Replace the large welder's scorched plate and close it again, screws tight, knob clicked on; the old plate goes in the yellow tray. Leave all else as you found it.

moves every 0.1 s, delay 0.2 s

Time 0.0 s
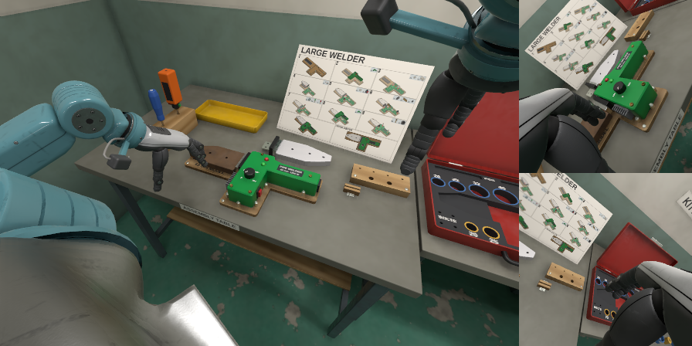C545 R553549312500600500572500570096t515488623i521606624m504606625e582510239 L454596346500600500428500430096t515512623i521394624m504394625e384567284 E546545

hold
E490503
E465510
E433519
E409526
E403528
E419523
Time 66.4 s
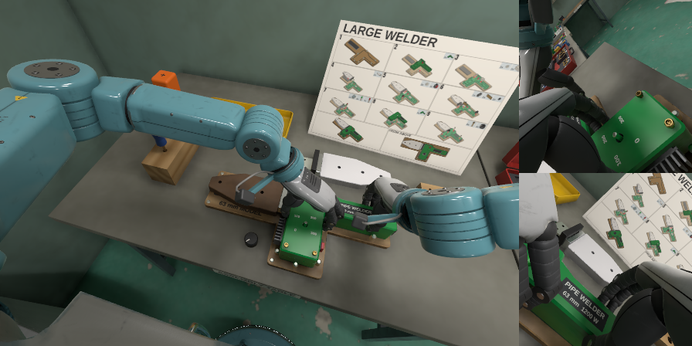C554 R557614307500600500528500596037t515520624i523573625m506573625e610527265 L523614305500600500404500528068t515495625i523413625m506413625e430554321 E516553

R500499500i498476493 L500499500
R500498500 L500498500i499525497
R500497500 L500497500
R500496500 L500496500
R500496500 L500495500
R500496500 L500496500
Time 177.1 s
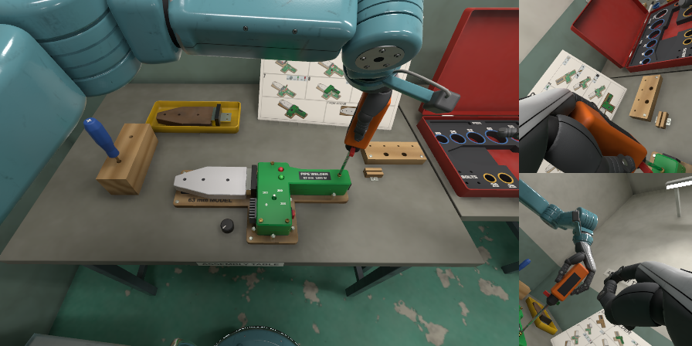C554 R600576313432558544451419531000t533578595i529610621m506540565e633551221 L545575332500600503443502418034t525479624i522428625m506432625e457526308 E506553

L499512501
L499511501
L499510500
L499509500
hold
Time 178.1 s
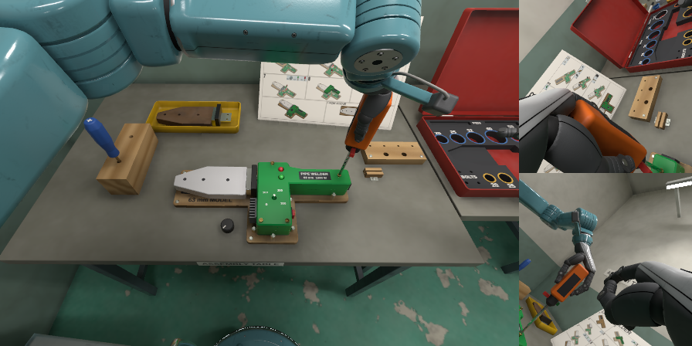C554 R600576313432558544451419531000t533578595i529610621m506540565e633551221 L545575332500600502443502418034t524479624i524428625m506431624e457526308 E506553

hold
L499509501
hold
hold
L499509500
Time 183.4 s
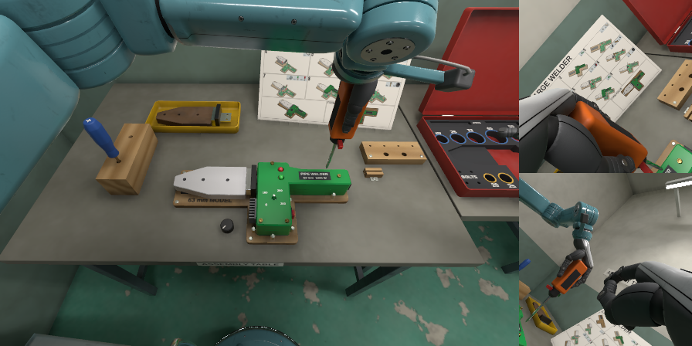C554 R600576313432558544451419531000t533578595i529610621m506540565e633551220 L530570335499600502472502404035t525479624i524428626m507431625e446523309 E506553

L454500511499510500500e448504497
L465501508500506500500e462502495
L481503504500503500500
L494505501
hold
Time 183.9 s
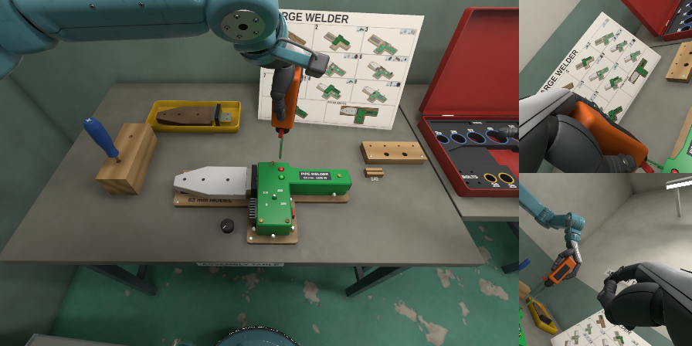C554 R600576313432558544451419531000t533578595i529610621m506540565e633551220 L506570341499600503456502410034t526479624i524428626m507432625e422525308 E506553

hold
hold
L500499500
L499501501
L497504501
L497506500
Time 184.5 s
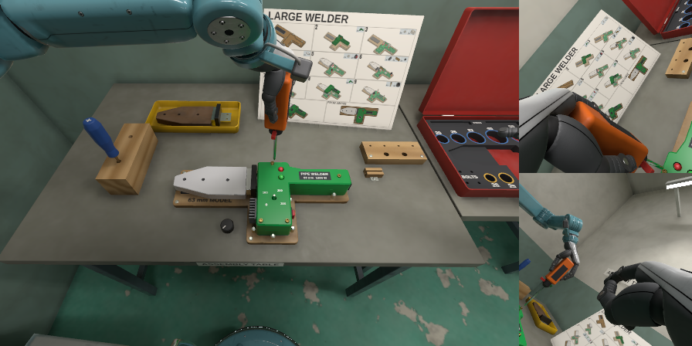C554 R600576313432558544451419531000t533578595i529610621m506540565e633551220 L505571341499600502455502411034t526479624i524428626m507432625e422526308 E506553

L499507500
L500508500
L500510500
L500514500
L499516500499500501500
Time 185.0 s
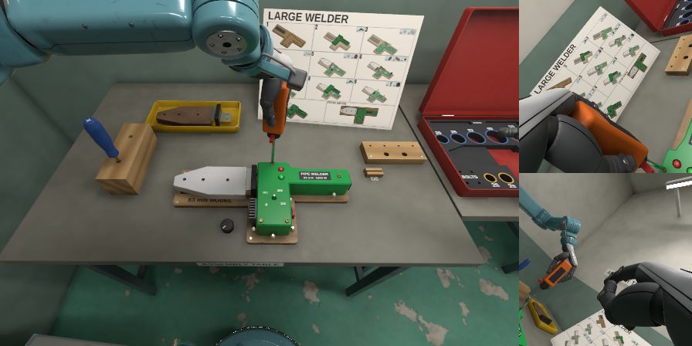C554 R600576313432558544451419531000t533578595i529610621m506540565e633551220 L505574341499600503455502411034t526479624i524428626m507432624e421528309 E506553

L499515500t494457483m498518493
L499513500
L499511500
hold
L498510500
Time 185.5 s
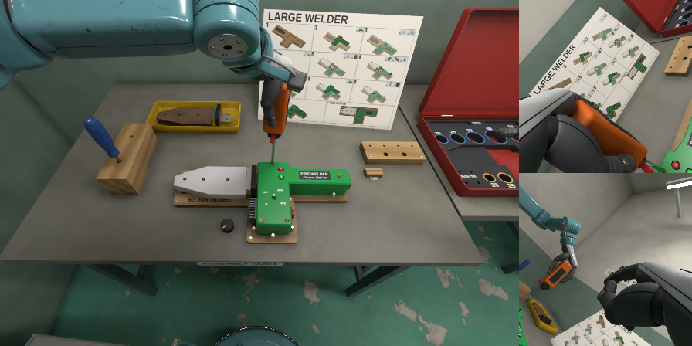C554 R600576313432558544451419531000t533578595i529610621m506540565e633551221 L505575342500600502455502411034t524479624i524428625m505432625e421529309 E506553

L498509500
hold
hold
hold
L499509500
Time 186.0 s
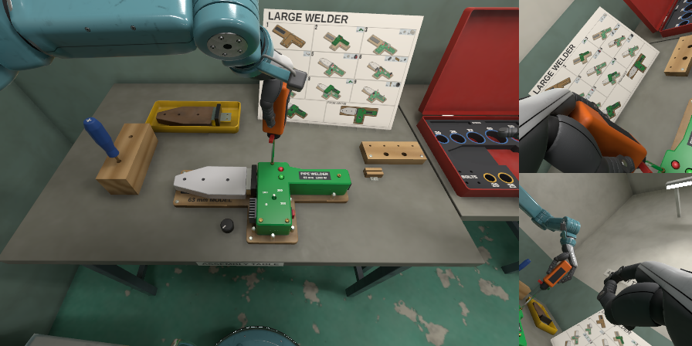C554 R600576313432558544451419531000t533578595i529610621m506540565e633551221 L505575341500600502455502411034t523479624i524428625m505431625e421529309 E506553

hold
L499510500
hold
L498509500
hold
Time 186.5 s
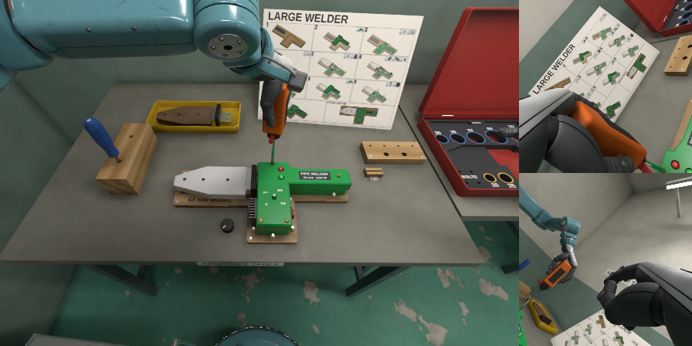C554 R600576313432558544451419531000t533578595i529610621m506540565e633551221 L505575341500600502455502411035t523479624i524428625m505431625e421529309 E506553

hold
L499509500
hold
L499510500
hold
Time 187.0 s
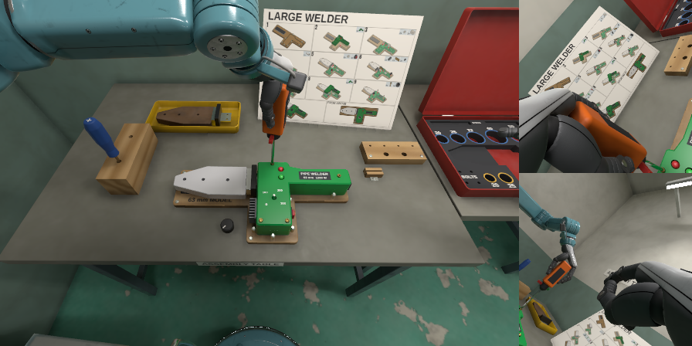C554 R600576313432558544451419531000t533578595i529610621m506540565e633551221 L505575341500600502455502411035t523479624i524428625m505431625e421529309 E506553

hold
hold
hold
hold
hold
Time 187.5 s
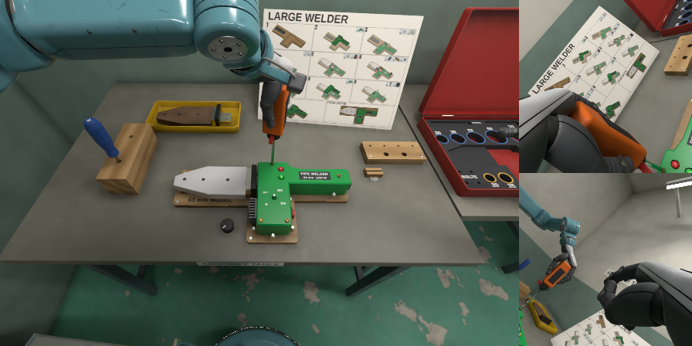C554 R600576313432558544451419531000t533578595i529610621m506540565e633551221 L505575341500600502455502411035t523479624i524428625m505431625e421529309 E506553

L499509500
hold
hold
L499510499
hold
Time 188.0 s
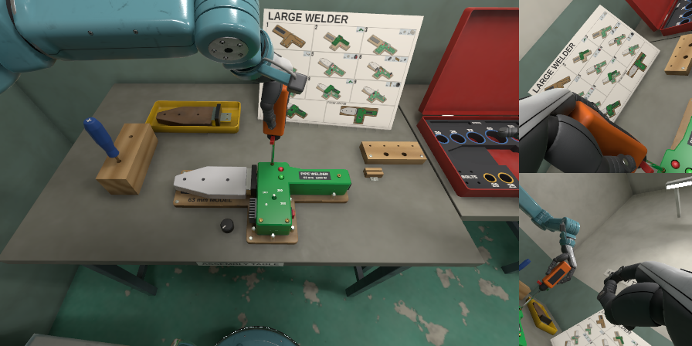C554 R600576313432558544451419531000t533578595i529610621m506540565e633551221 L505576342499600502456501410034t527479624i523428625m505433625e421529309 E506553

Lt491457483m501515493
hold
Lt489457483
hold
Lt488457483
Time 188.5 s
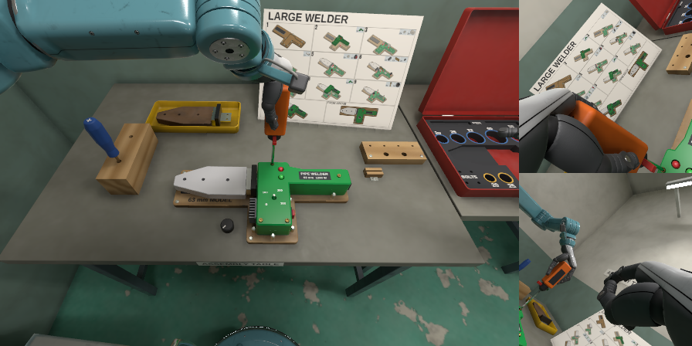C554 R600576313432558544451419531000t533578595i529610621m506540565e633551221 L505576342499600502457502410033t530479624i522428625m506434624e421529309 E506553

hold
hold
L499504499500493501500t487457483
L499500499500484501500
L499500499500480501500
L499500499500480500500
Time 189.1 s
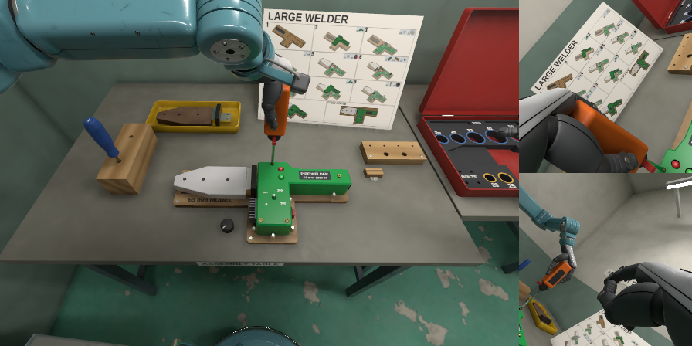C554 R600576313432558544451419531000t533578595i529610621m506540565e633551220 L505575341499600502465501406034t526479624i523428626m506433625e424528309 E506553

L499500500500487500500i498523493m499520491
hold
hold
Lt501458482
L500500500500499501500
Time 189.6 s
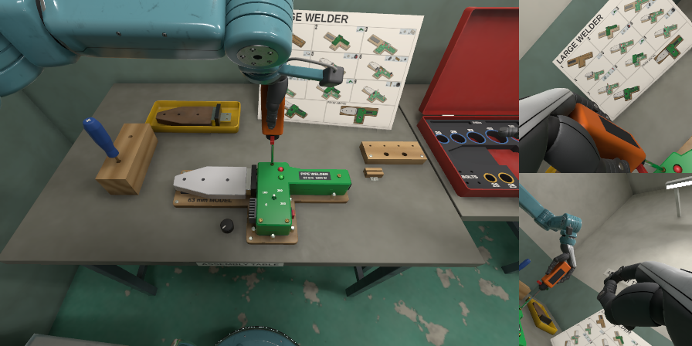C554 R600576313432558544451419531000t533578595i529610621m506540565e633551220 L504575341498600501488501401035t517479624i525428626m507429625e429527310 E506553

L500500499500493501500t502458482
L500500499500488500500
L500500499500491500500t504457482m498523490
Le503495499
hold
hold
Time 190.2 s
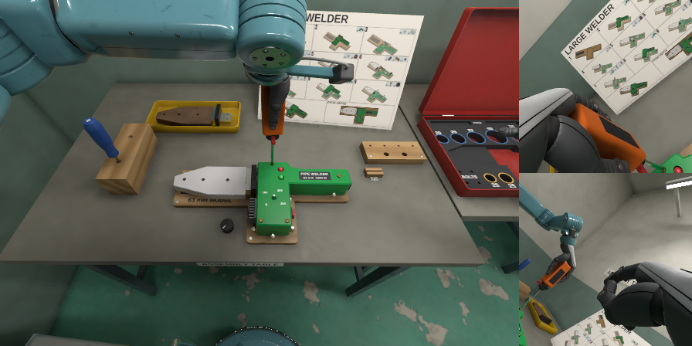C554 R600576313432558544451419531000t533578595i529610621m506540565e633550220 L504575340498600501501501400035t517479624i525428626m506429625e432526310 E506553

Lt505457482m500522490
hold
L500499500
L500496500
L500493500
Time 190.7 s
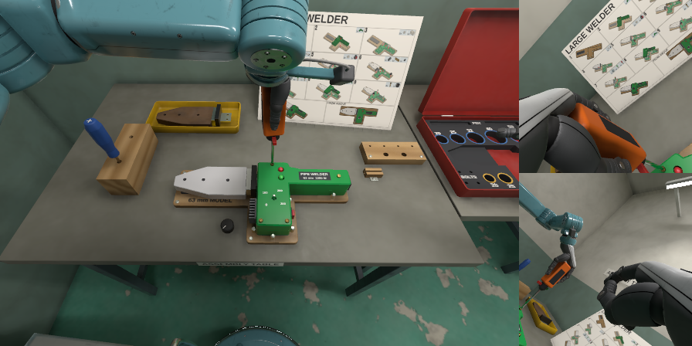C554 R600576313432558544451419531000t533578595i529610621m506540565e633551221 L504576341498600501500501400035t520479624i525428626m506430625e432526310 E506553

L500491500t504457482
L491490502500503500500
L476491506501507500500
L460491510501513500500
L448490513500518500500
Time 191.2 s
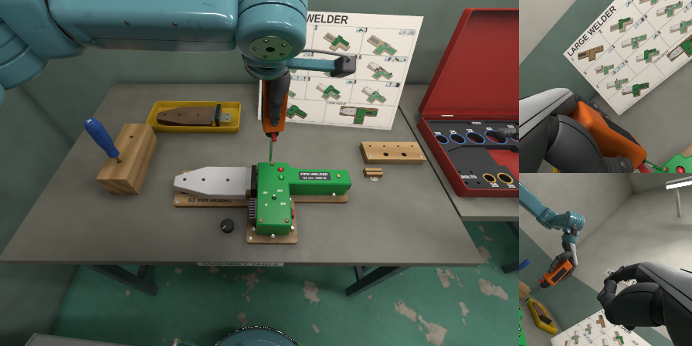C554 R600577313432558544451419531000t533578595i529610621m506540565e633551221 L502572341497600501497501400035t522479624i525428626m506431625e426525309 E506553

L441490514500522500500e432505475
L439490514500525500500t503457482i496523493
L439490514500526501500
L439491515501528501500
L439492515501530500500
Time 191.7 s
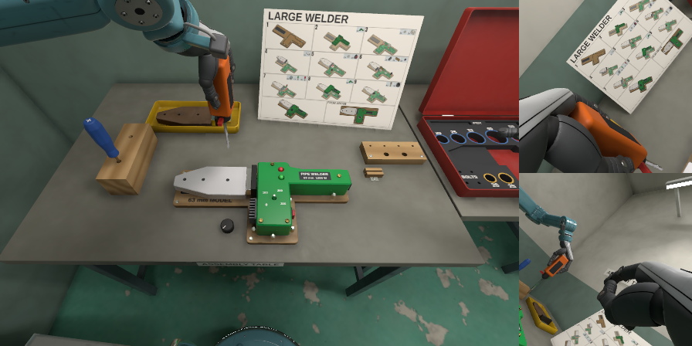C554 R600576313432558544451419531000t533578595i529610621m506540565e633551220 L472567348498600503460502408035t524479624i523428626m506431625e393529295 E506553

L438493515501531500500
L440495515501531501500
L443497514501532502500e496504496
L446499513501532502500t498457482m499518492e504501505
L449500513501532501500e513500514
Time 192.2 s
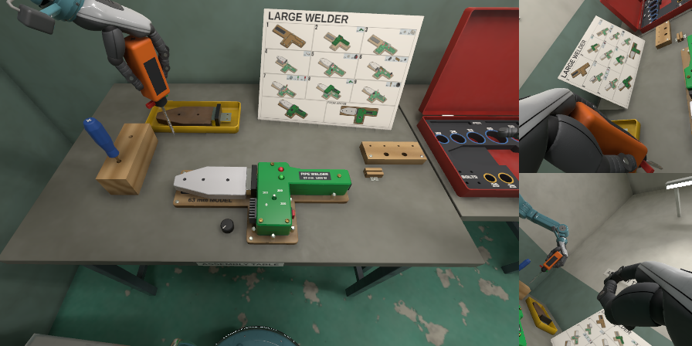C554 R600576313432558544451419531000t533578595i529610621m506540565e633551220 L439564356500600504418502443034t526479624i522428625m506432625e381535285 E506553

L456505511501532501500e521500522
L464509509501531501500e529498527
L476513505500525501500e529498525
L489515502500517501500
L497513501500510502500t497457482i500524493
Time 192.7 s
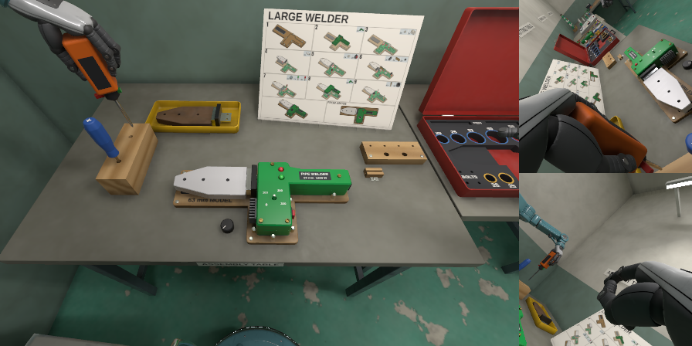C554 R600576313432558544451419531000t533578595i529610621m506540565e633551220 L415567362503600506400504496034t526479624i522428625m505432625e392535295 E506553

L500506500
hold
hold
hold
L500501501499505501500
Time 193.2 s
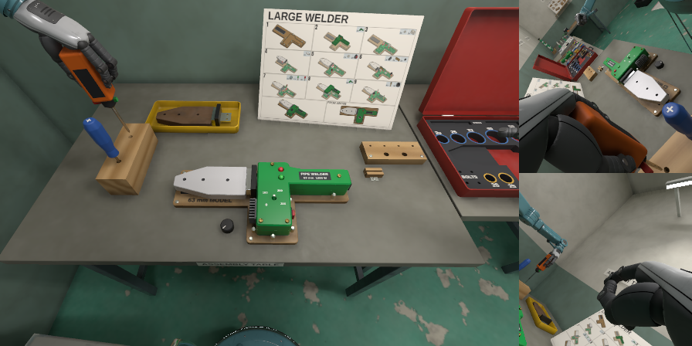C554 R600576313432558544451419531000t533578595i529610621m506540565e633551220 L413571363503600506400502509034t525479624i524428626m505432625e395536297 E506553

L501502502498510502500
L502502503498511502500
L502501501498509501500e548489522
L502501498498505501500e535492513
L502502498499502501500
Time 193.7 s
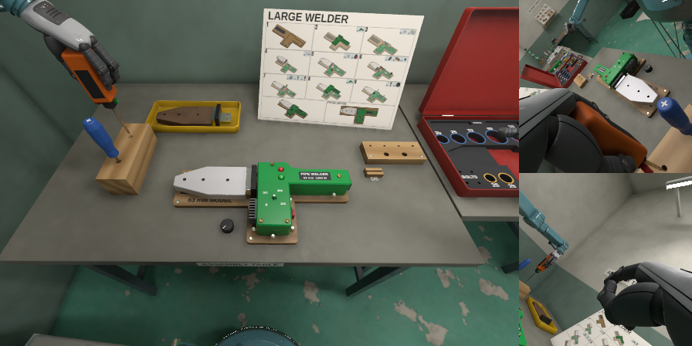C554 R600576313432558544451419531000t533578595i529610621m506540565e633550220 L413572363502600503403501523034t525479624i524428626m505432625e410532306 E506553

Lt497457482
hold
hold
hold
hold
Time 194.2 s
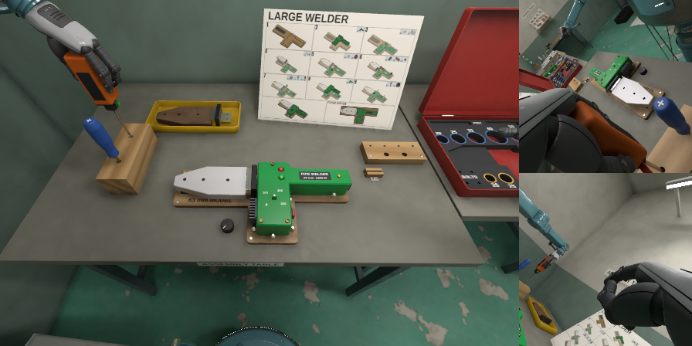C554 R600576313432558544451419531000t533578595i529610621m506540565e633550220 L414573363501600502403501524035t524479624i524428626m505432625e413532307 E506553

L500501499500501500500
L500503499
L500508500e495506499
L500514501e492510498
L500520501e495512499
Re499503499 L500523501500501500500e499512500
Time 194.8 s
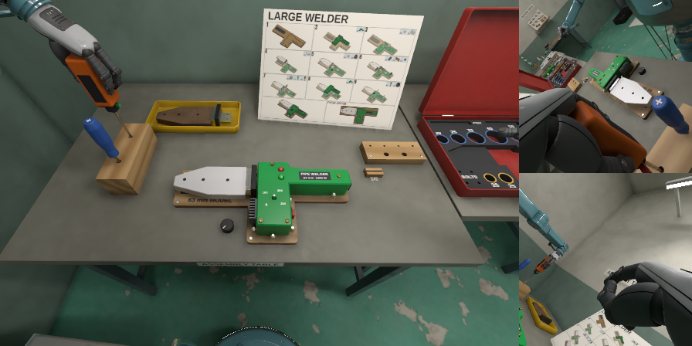C554 R600576313432558544451419531000t533578595i529610621m506540565e633550220 L414576363501600502403500525035t523479624i524428626m505432625e412534306 E506553

L500523500e497513499
L500520500e496512499
L499514500e496508499
L500510500e497506499
L500504500e498502499
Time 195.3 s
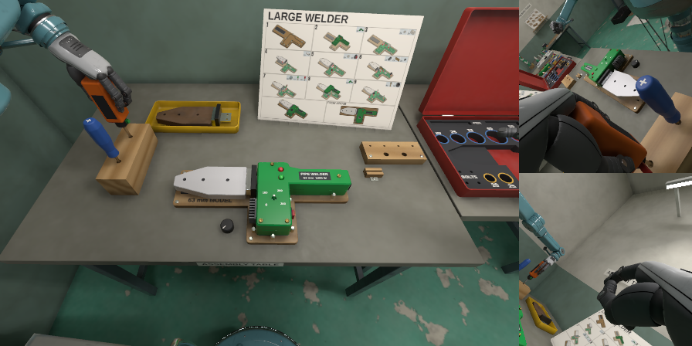C554 R600576313432558544451419531000t533578595i529610621m506540565e633551220 L414588363501600502403501526035t523479624i524428626m505431625e410541306 E506553

L500501500e499500499
hold
hold
L500500500t498467489i498518495m500514494
L500501500t499488498i499506499m500505499
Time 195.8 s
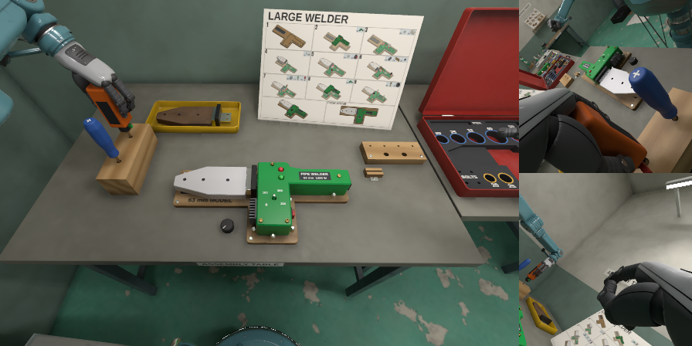C554 R600576313432558544451419531000t533578595i529610621m506540565e633551220 L414590363501600502403501526036t523480624i524428626m505431625e410542306 E506553

Lt500501500i500499500m500499500
Lt500501500m500499500
Lt500501500i500498500m500499500
Lt500501500i500498500m500498500
Lt498505500i500495500m500495500
Lt494510500i500489500m500488500
Lt493513500i500487500m501486500
Lt494508500
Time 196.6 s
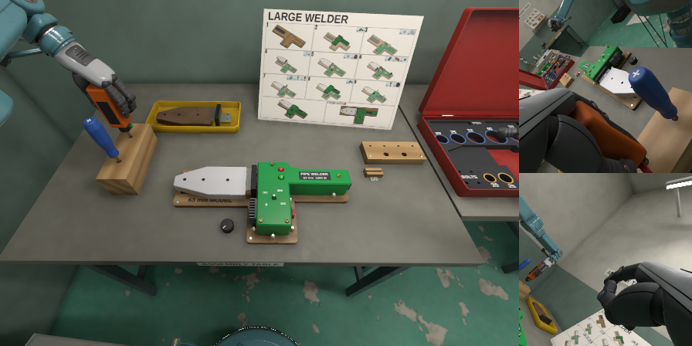C554 R600576313432558544451419531000t533578595i529610621m506540565e633551220 L414590363501600502403501526049t522486625i524420626m505424625e410542306 E506553

Lt497503500i500498500
Lt498497500i500500499m501502500
L500491501502500500500t499494500i500506500m500505500
L500481500505500500500i500509500m500505500
L499471498507500500500t499496500i500505500m500505500
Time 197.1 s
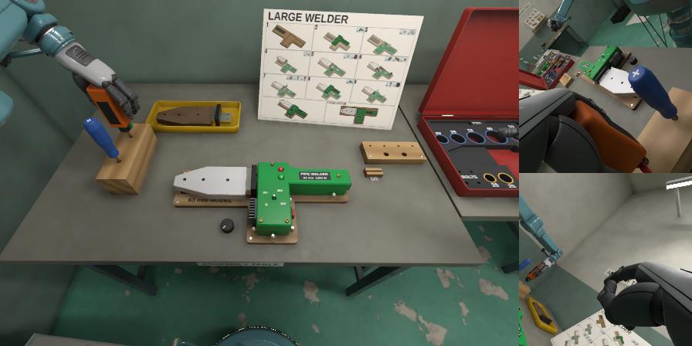C554 R600576313432558544451419531000t533578595i529610621m506540565e633551220 L414589363501600503404500526062t516491625i524413625m506416625e407541305 E506553

L499465497508500499500t500496500i500504500
L500462496508500499500t500499500i500501500m500501500
L502463494506499500500t500490499i500506499m500505499
L513469490504493500500t500498500i500501500m500501500e477490481
L529477486501485498500
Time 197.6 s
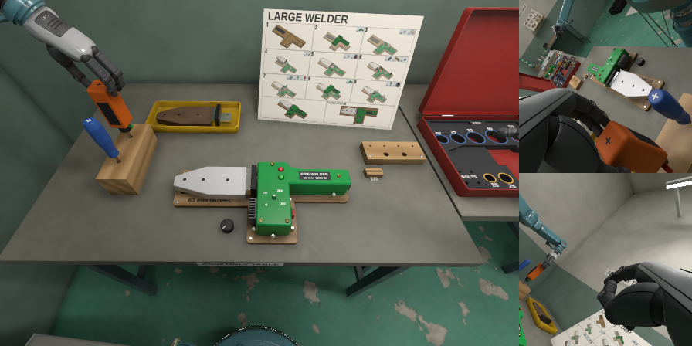C554 R600576313432558544451419531000t533578595i529610621m506540565e633551220 L414571362501599516403497525049t515485625i524421625m506422625e393537296 E506553

L541482480498477497500t500503500
L547483475498471497500m500499500
L549485471498468497500m500499500
L548487469498466496500
L547492468498465495500e490491486
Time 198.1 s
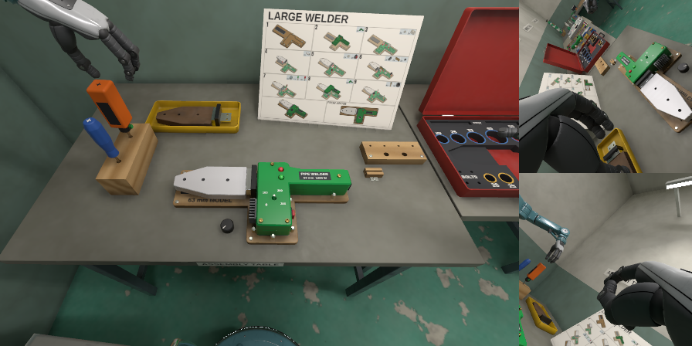C554 R600576313432558544451419531000t533578595i529610621m506540565e633551220 L434560351496599515402499482049t515485624i524421626m506422625e380535284 E506553

L545497467497465495500
L543503467497465496500
L542509467497465496500
L539516466497465496500
L537524466498465496500
